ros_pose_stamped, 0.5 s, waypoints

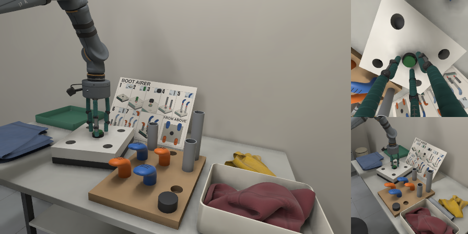R 610 -57 97, 0 -1 -100, 0 100 -1, 52. Base. Camera -56 -584 430, 91 28 -30, 32 -94 8
pose: {position: {x: 0.6095, y: -0.0573, z: 0.0969}, orientation: {x: -0.001, y: -1.000, z: 0.003, w: 0.001}}
gripper: {position: 0.0516}
base: {forward: 0.0000, left: 0.0000, turn_left: 0.000}

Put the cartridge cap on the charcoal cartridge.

pose: {position: {x: 0.6056, y: -0.0630, z: 0.1168}, orientation: {x: 0.002, y: -1.000, z: 0.003, w: 0.000}}
